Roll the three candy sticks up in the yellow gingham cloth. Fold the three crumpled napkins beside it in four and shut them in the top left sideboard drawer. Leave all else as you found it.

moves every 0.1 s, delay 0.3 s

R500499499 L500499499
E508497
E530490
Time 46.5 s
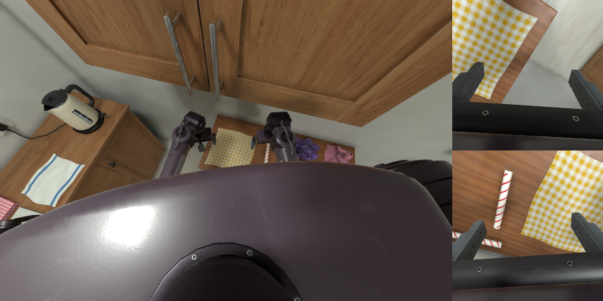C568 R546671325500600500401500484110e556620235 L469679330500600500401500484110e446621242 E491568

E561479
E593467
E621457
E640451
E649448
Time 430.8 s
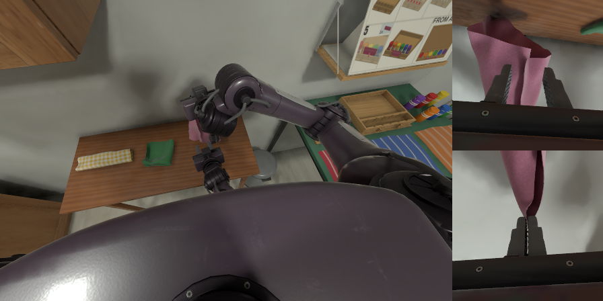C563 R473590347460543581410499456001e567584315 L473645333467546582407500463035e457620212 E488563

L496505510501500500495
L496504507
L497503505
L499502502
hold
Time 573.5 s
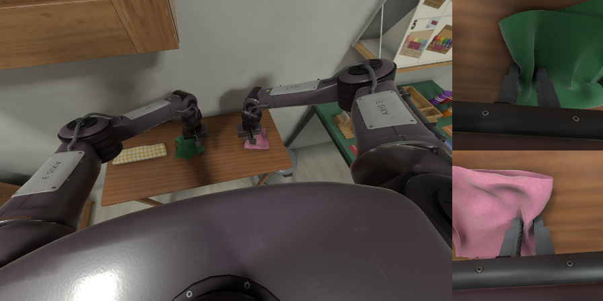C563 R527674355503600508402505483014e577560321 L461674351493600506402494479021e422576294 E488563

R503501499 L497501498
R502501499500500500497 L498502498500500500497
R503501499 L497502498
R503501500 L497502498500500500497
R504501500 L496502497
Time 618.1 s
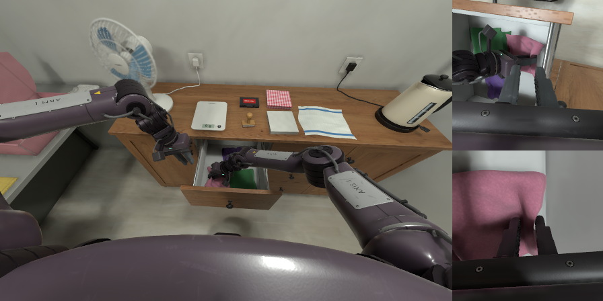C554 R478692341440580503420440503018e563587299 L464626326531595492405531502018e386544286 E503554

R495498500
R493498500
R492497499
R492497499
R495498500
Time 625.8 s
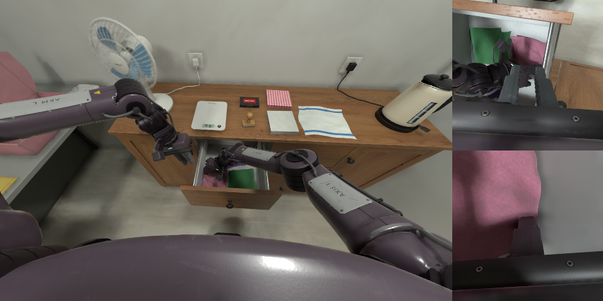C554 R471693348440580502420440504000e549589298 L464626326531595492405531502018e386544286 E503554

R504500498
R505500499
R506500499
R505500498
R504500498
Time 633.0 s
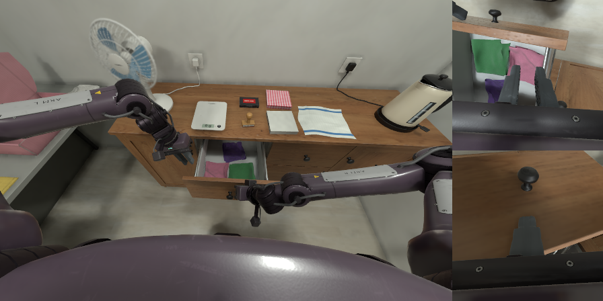C554 R512656313464581546407467486000e609566285 L464626326530595492405531502018e386544287 E503554

R502499533505502497500e490499509
R502499533505502497500e490500509
R501498534506503497500e490501509
R501498534506503497500e489501509
R501498533505502497500e489498510
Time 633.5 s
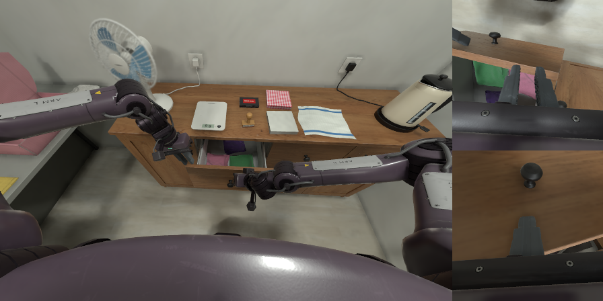C554 R512656330471579555404474487000e604566290 L464626326530595492405531502018e386544287 E503554

R501498532505502497500
R501498531505502497500
R501497529505502497500
R501497527506502497500e489500508
R501497525506502497500e488499508
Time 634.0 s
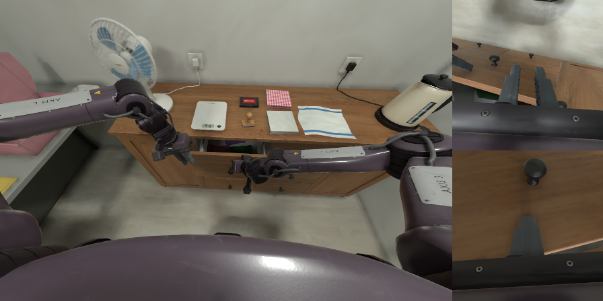C554 R513656346478576562403480489000e599566294 L464626326530595492405531502018e385544287 E503554

R501497523505502498500e489499507
R501497520504501499500
R501498517504501499500
R501498515504501499500
R501498513503501499500
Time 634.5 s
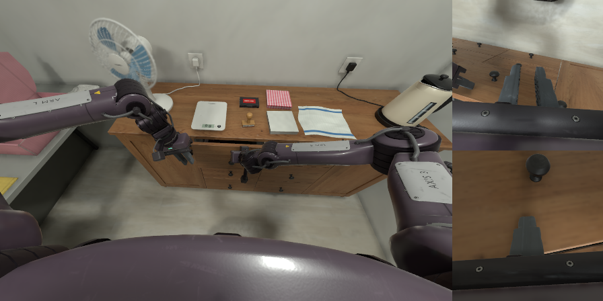C554 R514656359484571568401486491000e594567297 L464626326530595492405531502018e386544287 E503554

R500498508
hold
hold
R501499498
hold
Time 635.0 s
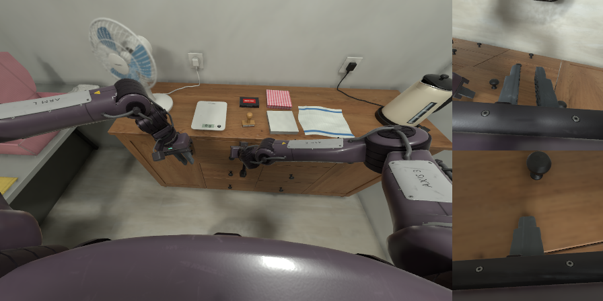C554 R514655366486569571401488492000e591567298 L464626326530595492405531502018e386544286 E503554

R501500502
R501500506
R501500508
R501500507
R500499504
R501499503
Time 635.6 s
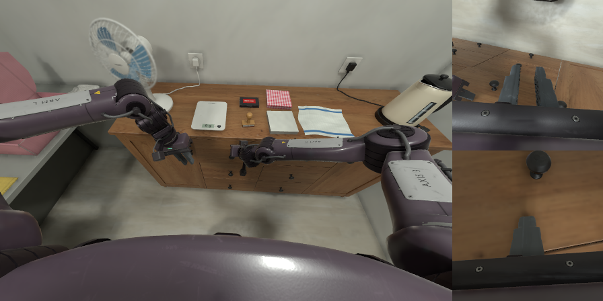C554 R514655368486568572401488492000e590567299 L464626326531595492405531502018e385544287 E503554

R501499503
R501499503
Re497498502
R501499504
hold
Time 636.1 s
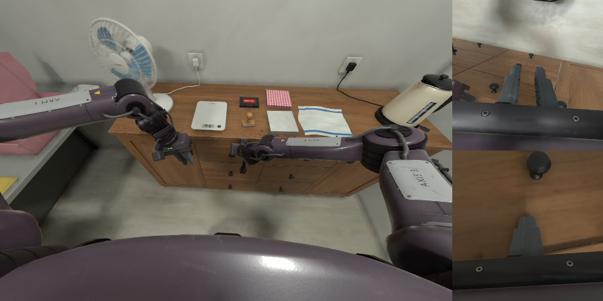C554 R514656370486569571401488492000e590568299 L464626326531595492405531502018e386544287 E503554

hold
R501496494 L498499497502500500507
R501493485 L496498494504500500515
R500491476e508495497 L495497491505500500500
R501490474500500500512 L495497490505500501522
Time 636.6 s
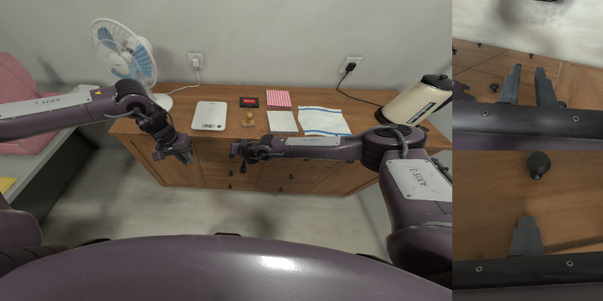C554 R514655369486569571401488492000e590567299 L463626325531595493405531502018e385544286 E503554

R502490474498499501500 L496497492505500501500
R504489474495499501523 L496497493505500500509
R508487473493499501500e516494491 L496498493505500500500
R511487471493499502519e518491489 L495498492505500501508
R515486471493499502500 L495498492504500501500
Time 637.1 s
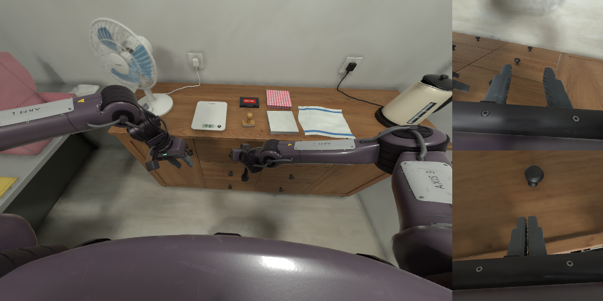C554 R515650356485571569401487492016e597565295 L460625321530595501405530505047e380545279 E503554

R518484470493499501511 L496497492504500501507
R521482470493500501500 L496497492505500500500
R524481469493500502512 L495498492505500500508
R526480468493499502500e527484471 L495498492504500501500
R528479467493499501512 L496498492504500501500
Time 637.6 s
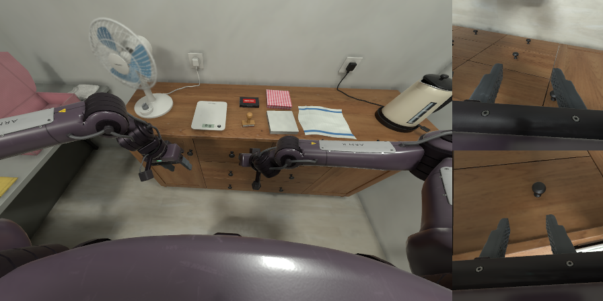C554 R522642341482578560402483492046e606561289 L458624318529595509404528507062e377545273 E503554

R531477467493499501500
R531478468493499501500 L499499498
R520487480
R507496493
R500499500499500500500
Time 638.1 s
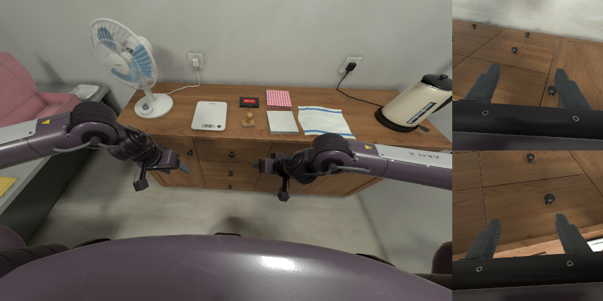C554 R539630323478585548402479493070e624552266 L456624315528595515404527509070e374547267 E503554

hold
R500500499
R501500498
hold
hold
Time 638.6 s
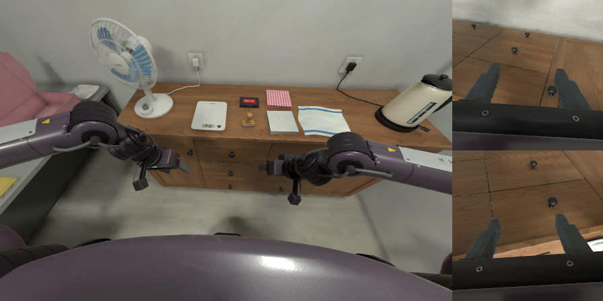C554 R541629321478586546403479493070e625552264 L456624315528595515404527509070e374547267 E503554

L500500499
hold
hold
hold
hold
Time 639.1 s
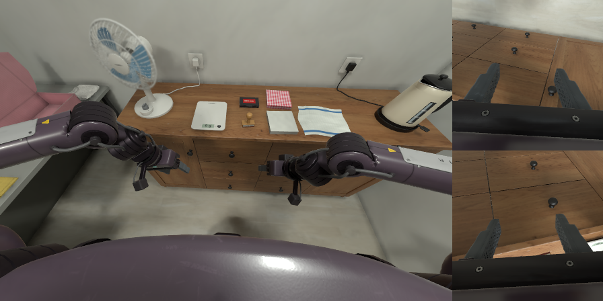C554 R541629321478586546403479493070e625552264 L456624315528595515404527509070e374547267 E503554

hold
hold
hold
hold
hold
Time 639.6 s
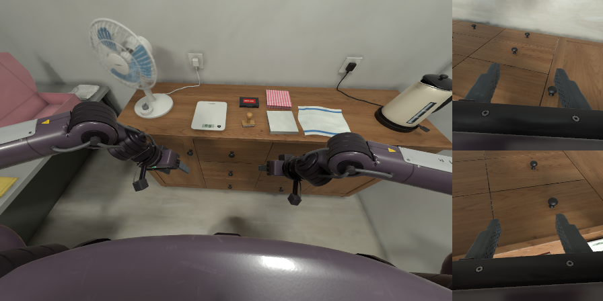C554 R541629321478586546403479493070e625552264 L456624315528595515404527509070e374547267 E503554

done
